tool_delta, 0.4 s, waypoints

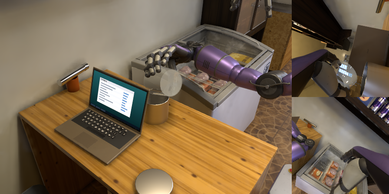R 569 433 1456, 0 100 0, -76 0 66, 168, tips 26 -19 216, 37 182 218, 7 183 219, -22 184 213, -49 181 180. L 68 636 1049, -19 37 -91, 70 70 14, 121, tips 28 -10 218, 37 -157 219, 7 -156 219, -22 -150 213, -48 -153 191. Camera 1765, 0 57 82, 100 0 0

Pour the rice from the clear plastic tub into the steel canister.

R500500500500500500500t500500500i500500500m500500500r500500500l500500500 L485525520478512469486t500463498i500523500m500513499r500505500
